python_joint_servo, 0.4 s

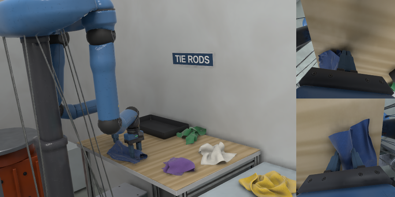R joints -39 -9 97 0 -88 -50, 309 -29 874, 0 0 -100, -100 1 0, 35. L joints 2 -18 109 12 -91 -92, 321 176 903, 0 -21 -98, 100 -1 1, 2. Torso joints 845. Base. Camera -632 -1452 1544, 58 78 -22, 79 -61 -9
right.servo_j([-0.685, -0.158, 1.695, -0.002, -1.540, -0.879])
right.gripper.move(0.035)
left.servo_j([0.030, -0.317, 1.905, 0.211, -1.590, -1.609])
left.gripper.move(0.002)
torso.move(0.845)
base.move(0.000, 0.000, 0.000)

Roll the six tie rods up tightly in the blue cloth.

right.servo_j([-0.685, -0.157, 1.691, -0.001, -1.535, -0.879])
right.gripper.move(0.030)
left.servo_j([0.031, -0.302, 1.882, 0.211, -1.582, -1.612])
left.gripper.move(0.003)
